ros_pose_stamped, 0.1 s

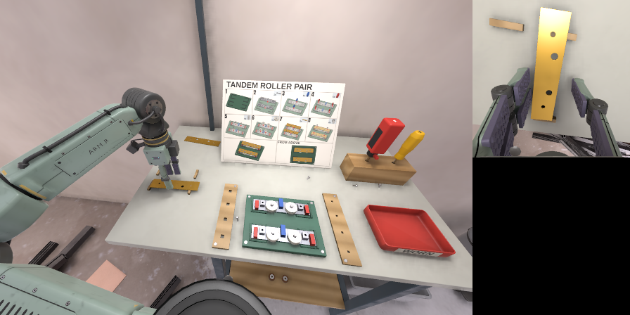R 659 58 55, -1 0 -100, -97 26 1, 49. Base. Head -18 43. Camera 236 -26 486, 70 -23 -68, -31 -95 0
pose: {position: {x: 0.6592, y: 0.0581, z: 0.0546}, orientation: {x: 0.608, y: -0.794, z: -0.003, w: 0.003}}
gripper: {position: 0.0492}
base: {forward: 0.0000, left: 0.0000, turn_left: 0.000}
head: {pan: -0.313, tilt: 0.742}

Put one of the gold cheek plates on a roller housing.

pose: {position: {x: 0.6659, y: 0.0527, z: 0.0456}, orientation: {x: 0.551, y: -0.835, z: 0.000, w: 0.000}}
